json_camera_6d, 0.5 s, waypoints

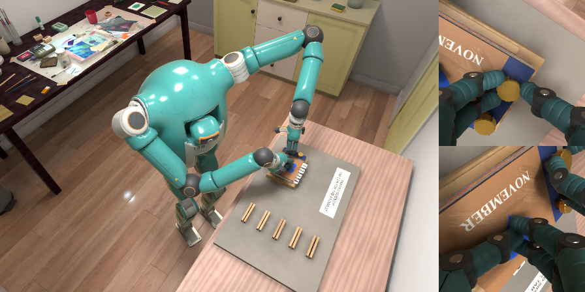R 289 88 1262, 54 20 82, 63 -74 -24, 0, tips 0 2 143, 12 6 147, -12 5 147. L 311 8 1311, 0 63 77, 7 -77 63, 15, tips 0 16 145, 12 -15 146, -12 -17 146. Base. Camera 1100, 0 -64 -77
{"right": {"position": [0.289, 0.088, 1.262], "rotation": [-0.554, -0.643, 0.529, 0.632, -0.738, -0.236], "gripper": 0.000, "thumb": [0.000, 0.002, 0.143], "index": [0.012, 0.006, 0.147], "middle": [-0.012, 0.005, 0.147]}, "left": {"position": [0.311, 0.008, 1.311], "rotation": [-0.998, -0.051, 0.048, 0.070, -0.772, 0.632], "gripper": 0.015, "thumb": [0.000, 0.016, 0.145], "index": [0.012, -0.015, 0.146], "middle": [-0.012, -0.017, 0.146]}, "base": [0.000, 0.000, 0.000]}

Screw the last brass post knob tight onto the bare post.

{"right": {"position": [0.289, 0.090, 1.264], "rotation": [-0.554, -0.645, 0.527, 0.636, -0.736, -0.233], "gripper": 0.000, "thumb": [0.000, 0.002, 0.143], "index": [0.012, 0.001, 0.145], "middle": [-0.012, -0.001, 0.145]}, "left": {"position": [0.311, 0.009, 1.310], "rotation": [-0.942, 0.263, -0.210, -0.336, -0.729, 0.596], "gripper": 0.020, "thumb": [0.000, 0.018, 0.144], "index": [0.012, -0.017, 0.146], "middle": [-0.012, -0.019, 0.146]}, "base": [0.000, 0.000, 0.000]}
